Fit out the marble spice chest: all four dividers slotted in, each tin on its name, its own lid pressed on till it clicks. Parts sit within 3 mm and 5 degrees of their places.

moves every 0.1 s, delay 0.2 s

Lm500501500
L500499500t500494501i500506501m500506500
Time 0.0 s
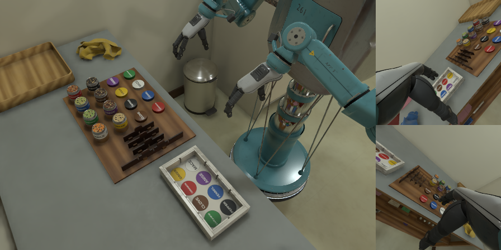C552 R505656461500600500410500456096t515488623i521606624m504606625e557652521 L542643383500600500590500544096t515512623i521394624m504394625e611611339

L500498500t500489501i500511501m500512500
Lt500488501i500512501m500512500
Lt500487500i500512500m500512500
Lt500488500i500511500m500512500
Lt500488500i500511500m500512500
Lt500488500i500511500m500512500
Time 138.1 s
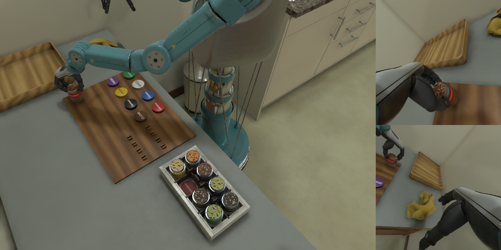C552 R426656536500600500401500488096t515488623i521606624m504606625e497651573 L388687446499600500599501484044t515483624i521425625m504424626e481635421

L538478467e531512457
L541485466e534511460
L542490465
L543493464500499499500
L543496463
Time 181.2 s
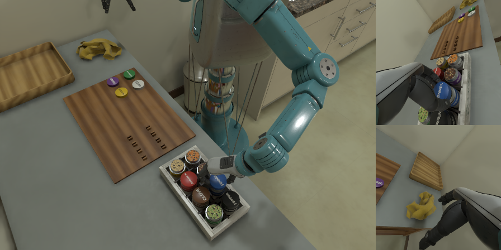C552 R426656535500600500401500488096t515488623i521606624m504606625e497651573 L524684344500600500599500484044t515484624i521424625m504424625e588624393

L499508500498500501500
L500510501t502477495
L500510501499500500500
L500509500
L500508500
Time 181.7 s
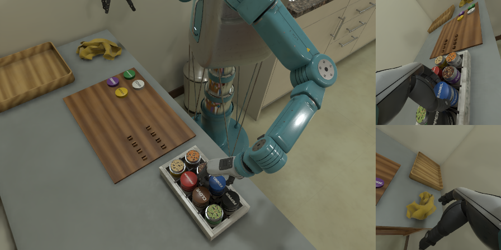C552 R426656535500600500401500488096t515488623i521606624m504606625e497651573 L523688345500600498599500484044t516484624i521424625m504424625e587626395

L500508500
L500510500
hold
L501508499
hold
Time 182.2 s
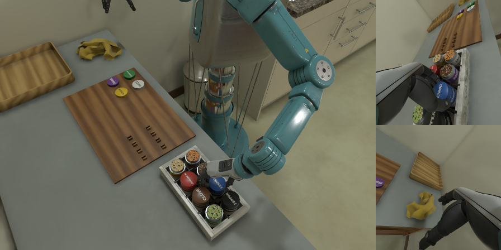C552 R426656536500600500401500488096t515488623i521606624m504606625e497651573 L523690345499600498599501484044t516484624i520425625m504425625e586627395

hold
L500504500t499482497i500510498m500506499
L500501500t500494500i500503500m500502500
Lt500501500i500499500m500499500
Lt500501500i500499500m500499500
Lt500501500i500498500m500498500
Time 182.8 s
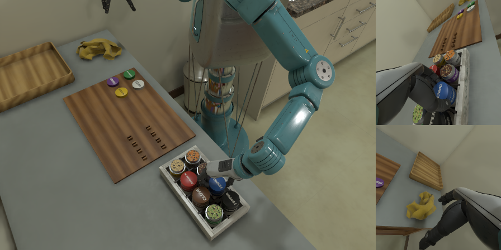C552 R426656536500600500401500488096t515488623i521606624m504606625e497651573 L523690345499600498599500484047t516486625i521424625m504424625e586627395

Lt500502500i500498500m500498500
L501498499t500502500i500497500m500497500
L500485500t500504500i500494500m500495500
L499473502t499503500m500495500
L493473509t499501500
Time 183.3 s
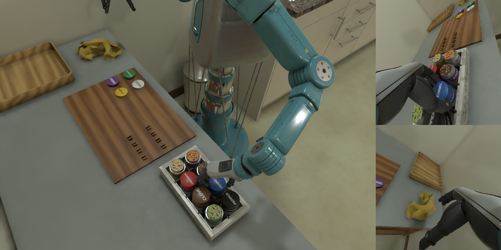C552 R426656535500600500401500488096t515488623i521606624m504606625e497651573 L523688344500600498599500484054t516489625i521420625m504420625e587626395

L485479518
L476486529501500500500e499509510
L469491537e495516513
L465495540
L465497541
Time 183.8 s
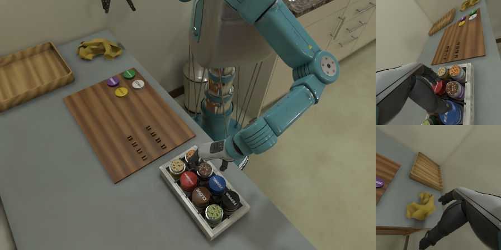C552 R426656535500600500401500488096t515488623i521606624m504606625e497651573 L514677356500600499599500484058t516490625i521417625m504417625e589627398

L465498541
L465498541
L465499541
L466499541
L466499541
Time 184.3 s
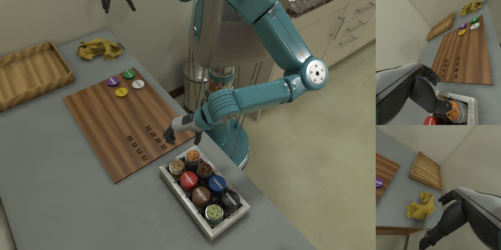C552 R426656535500600500401500488096t515488623i521606624m504606625e497651573 L494676379500600498599500485058t516490625i521417625m504417625e584633400

L466500541
L465500542
L465500542501500500500
L466500541
L466500541
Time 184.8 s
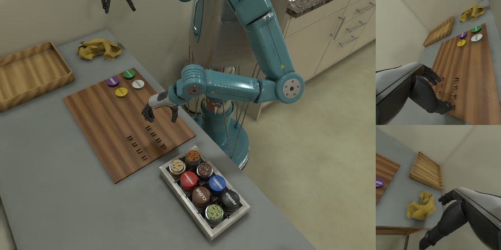C552 R426656535500600500401500488096t515488623i521606624m504606625e497651573 L476676402500600499599500485058t516490625i521417625m504417625e568645401

L465500541
L465500541
L466502541
L466504541
L466505542
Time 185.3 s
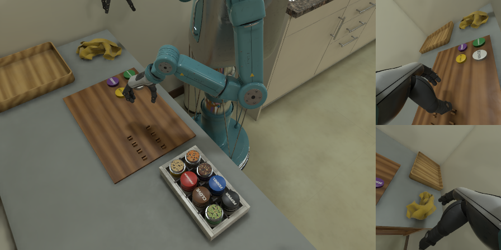C552 R426656535500600500401500488096t515488623i521606624m504606625e497651573 L455677426500600499599499485058t516490625i521417625m504417625e546655409

L466507541501500501500e464504515
L467512540e464499500
L468518538e466497499
L471525535e469496500
L475531530e473494498
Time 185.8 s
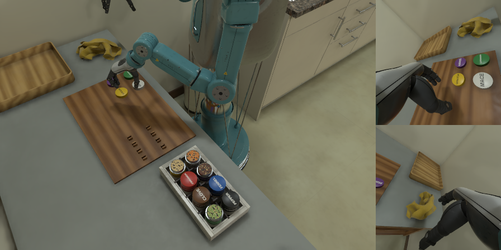C552 R426656535500600500401500488096t515488623i521606624m504606625e497651573 L439682446500600499599500485058t516490625i521417625m504417625e526657416

L484533519e485496499
L493529508
L498518503
hold
hold
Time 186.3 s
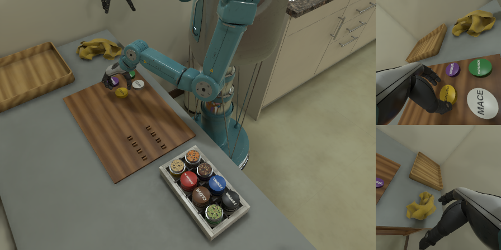C552 R426656535500600500401500488096t515488623i521606624m504606625e497651573 L431697456500600500599500485058t516490625i521417625m504417625e518655417

hold
hold
L501505500
L501509500
L501511500500501499500
L501511500
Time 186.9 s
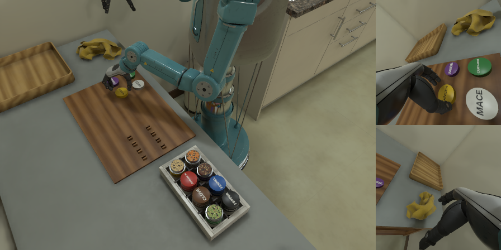C552 R426656535500600500401500488096t515488623i521606624m504606625e497651573 L431698456500600500599500485058t516490625i521417625m504417625e519656417

L500509500500500500500
L500506500
hold
hold
hold
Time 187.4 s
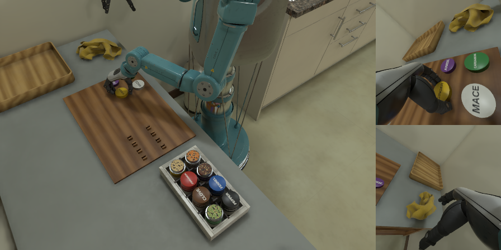C552 R426656535500600500401500488096t515488623i521606624m504606625e497651573 L431703456500600500599500484058t516490625i521417625m504417625e519656417

Lt499495500i500505500m500505501
hold
Lt500495500i500505500m500505500
Lt500496500i500505500m500506500
Lt500496500i500505500m500506500
Lt500499500i500501500m500500499
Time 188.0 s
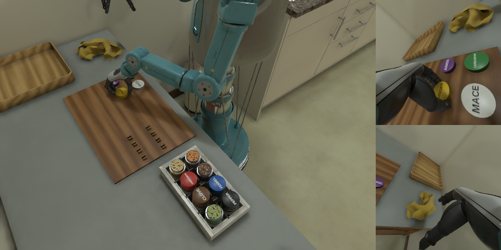C552 R426656535500600500401500488096t515488623i521606624m504606625e497651573 L431703456500600500599500484048t515486625i521422625m504422625e519656417

Lt501492499i500503499m500501499
Lt501484498i500508499m500503499
Lt501480497i500511498m500506499
Lt501482497
Lt501481496i500514497m500509498
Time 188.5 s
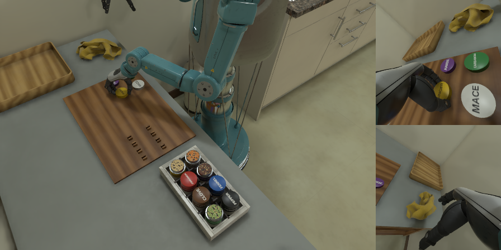C552 R426656535500600500401500488096t515488623i521606624m504606625e497651573 L431703456500600500599500484045t515483625i521423625m504423625e519656417

Li499513498
hold
Lm501507498
hold
L501493498
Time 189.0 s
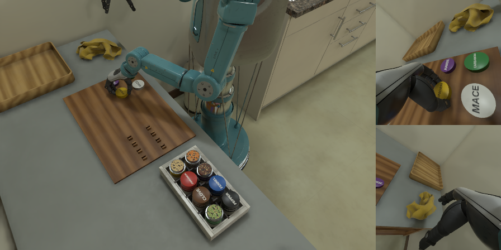C552 R426656535500600500401500488096t515488623i521606624m504606625e497651573 L431703456500600500599500484044t515483624i521424625m504424625e519656417

L504479494
L510470485
L518469473
L524474463
L527481458
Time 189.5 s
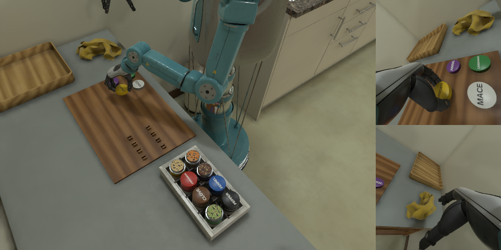C552 R426656536500600500401500488096t515488623i521606624m504606625e497651573 L437690447500600500599500484044t515484624i521424625m504424625e523655411

L528487456
L529491455
L529493454
L529496454
L529498454
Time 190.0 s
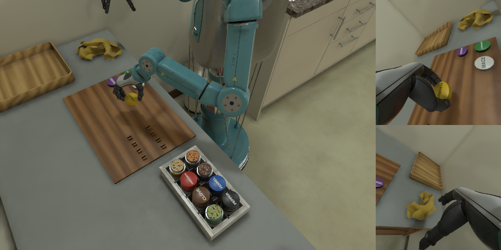C552 R426656535500600500401500488096t515488623i521606624m504606625e497651573 L452684423500600500599500484044t515484624i521424625m504424625e540647390

L530499454
L530500454
L530501454
L529501455
L529500455
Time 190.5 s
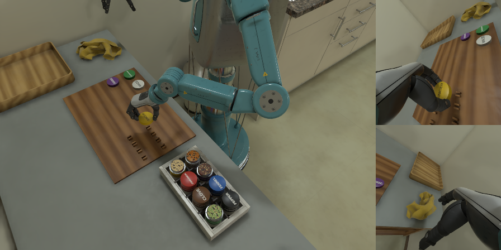C552 R426656535500600500401500488096t515488623i521606624m504606625e497651573 L467684400500600500599500484044t515484624i521424625m504424625e559628374

L529500454
L529501454e524472498
L530501454e526489510
L530500454e526502518
L527500459e520511520
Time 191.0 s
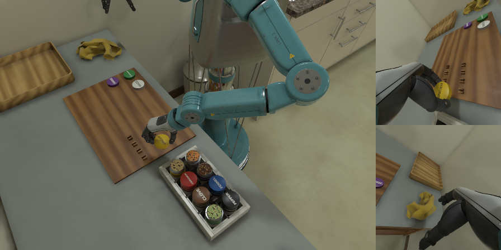C552 R426656535500600500401500488096t515488623i521606624m504606625e497651573 L483684375500600500599500484044t515483624i521424625m504424625e574611371

L523501467e513516519
L515501478500500500500e507514514
Le502507506
hold
L500500500
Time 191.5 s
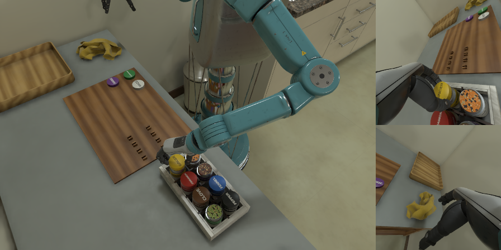C552 R426656535500600500401500488096t515488623i521606624m504606625e497651573 L493684360499600501599501484044t515483624i521424625m504424625e580617379

L500500500
L500502501500500499500t501478495i500515497m500508498
L500506501t501477495
L500509501500500499500m500509498
L500510501
L500509500
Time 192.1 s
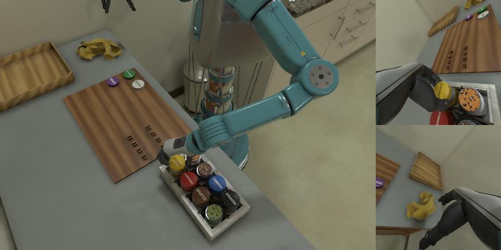C552 R426656535500600500401500488096t515488623i521606624m504606625e497651573 L493685360501600500599499484044t515483624i521424625m504424625e579617379

L500509500
L500509500
L500509500
L501509500
hold
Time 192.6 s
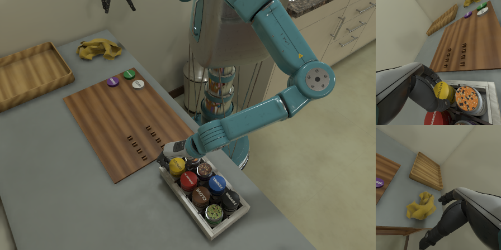C552 R426656536500600500401500488096t515488623i521606624m504606625e497651573 L492689360500600500599500484044t515484624i521425625m504425625e578619379

hold
L502504500t501482497i499510498m500505499
L502501500t500494500i500503500m500502500
Lt500501500i500499500m500499500
Lt500501500i500499500m500499500
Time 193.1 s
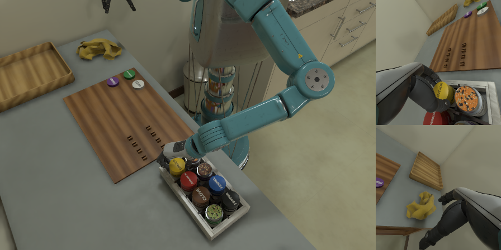C552 R426656536500600500401500488096t515488623i521606624m504606625e497651573 L492689360501600500599500484046t515485624i521424625m504424625e578619379

L501502500t500502500i500499500m500498500
Lt500502500i500498500m500498500
L500498500t500503500i500498500m500498500
L500486500t500504500i500494500m500495500
L499474501t500503500i500495500e506496502
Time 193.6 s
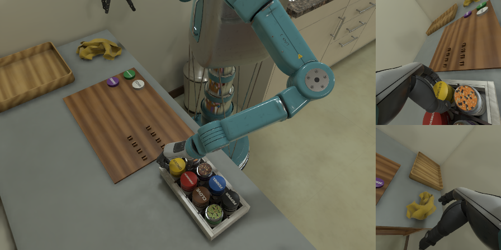C552 R426656535500600500401500488096t515488623i521606624m504606625e497651573 L493690361501600500599499484051t515488624i521421625m503421625e578619379

L496473510e505503506
L492478520t501500500m501499500e503504505
L485485532
L481492542
L478495547
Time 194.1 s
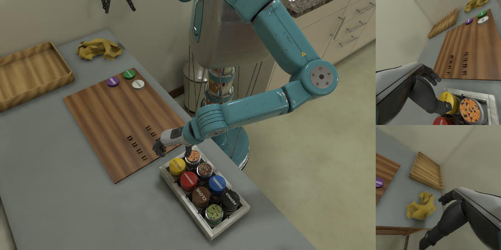C552 R426656535500600500401500488096t515488623i521606624m504606625e497651573 L488677371501600500599499484058t515490624i521417625m504417625e580619381

L477496548
L477498547
L478499547e479525506
L478499548
L478499548
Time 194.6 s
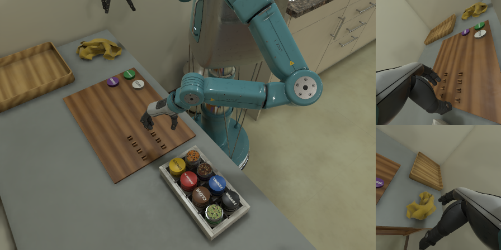C552 R426656535500600500401500488096t515488623i521606624m504606625e497651573 L477676394501600500599499484058t515490624i521417625m504417625e571629382

L478499547
L479500547
L480500549e468531527
L480501549e468530533
L481502549e469526534
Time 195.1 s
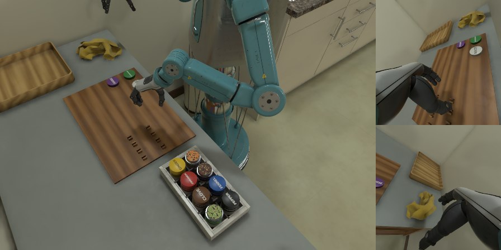C552 R426656535500600500401500488096t515488623i521606624m504606625e497651573 L466676421501600500599499485058t515490624i521417625m504417625e554645391

L482504549
L482507548500500501500
L482509548
L482513547
L483517546e478506527
